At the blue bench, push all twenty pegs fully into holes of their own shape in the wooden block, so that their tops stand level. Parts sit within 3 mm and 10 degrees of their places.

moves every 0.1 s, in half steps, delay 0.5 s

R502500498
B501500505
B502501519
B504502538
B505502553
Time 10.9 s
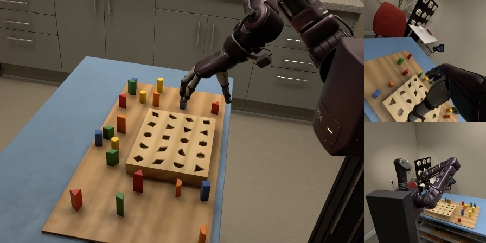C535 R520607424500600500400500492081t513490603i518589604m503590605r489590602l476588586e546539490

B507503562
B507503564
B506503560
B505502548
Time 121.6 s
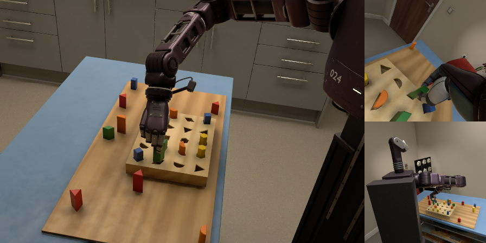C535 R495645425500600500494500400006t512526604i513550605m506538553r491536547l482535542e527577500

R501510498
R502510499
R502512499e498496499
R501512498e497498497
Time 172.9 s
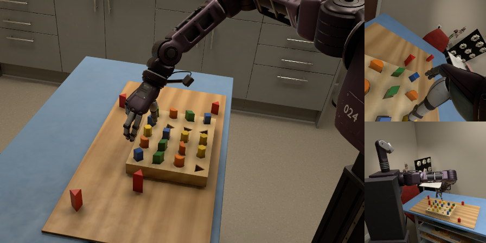C535 R483642440498600503443502418081t512490603i519589604m505588606r491534555l482533550e544561485

R504502438498540499500t500511500i500489500m500488500
R503504434498544499500t500512500i500490500m500488500
R503508434498546501500t500505500i500499500m500499500
R501508435496548501500t500504500i500497500m500495500
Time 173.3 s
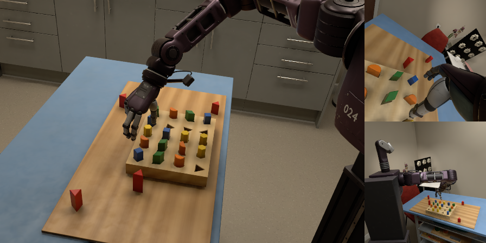C535 R483640438499600503442502419074t513495604i520581605m505583605r491534555l482533550e544561485

R500512431496550501500t500499500i500499500m500499500
R499516429496546501500t500504499i500496499m500496499l501500499
R500518446499530502500t500500499i500499500m500499500l501500500
R501518468t500504500i500497500m500497500
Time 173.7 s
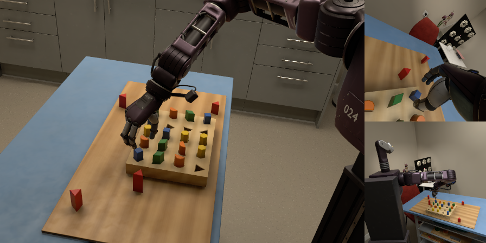C535 R484641424500600502420502440040t512512605i520565606m505566605r491534555l482533550e540562483

R503512489t500500501i500501500m500501500
Rt500505500i500498500m500498500
Rt500500501i500501500m501500500
Rt500499500m500499500
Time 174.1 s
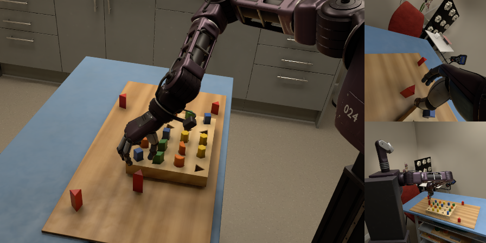C535 R484644410500600500405500468036t513515604i520563605m505564605r491534555l482533550e529567475

hold
hold
hold
R500500500
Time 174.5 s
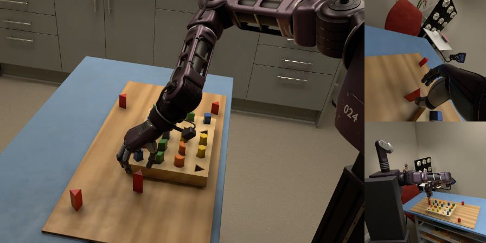C535 R484646408500600500404500471032t513518604i520562605m505562605r491534555l482533550e526570472

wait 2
R502502499t500502500i500499500m500499500
R502522499t500506500i500495500m500495500
R503542497500502500500
R503538497t500505500i500495500m500495500
R501520498t500505500i500495500m500495500
Rt500505500i500495500m500495500
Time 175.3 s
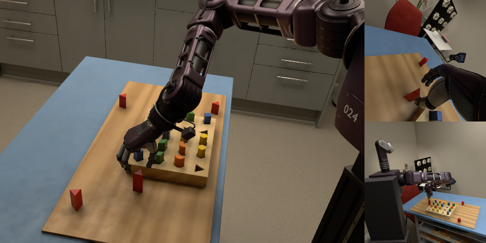C535 R484646408500600500404500471034t512516605i520563605m505562605r491534555l482533550e526570472

Rt500504500i500495500m500495500
Rt500505500i500495500m500495500
R501500498t500505500i500495500m500495500
Rt500500499i500494500m500499500
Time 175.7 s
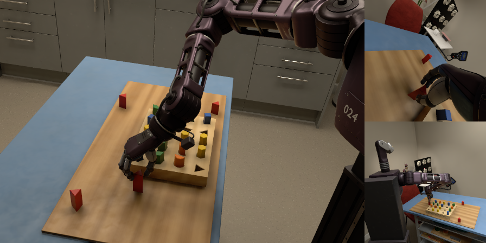C535 R484653408500600500404500471022t513522605i520557605m505556605r491534555l482533550e525573470

Ri500494500m500501500
Rt500500499i500493499
R502496499t500504499i499497499m500498499
R502480499500498500500t501509498i499496498m500495498r500500499l500500499
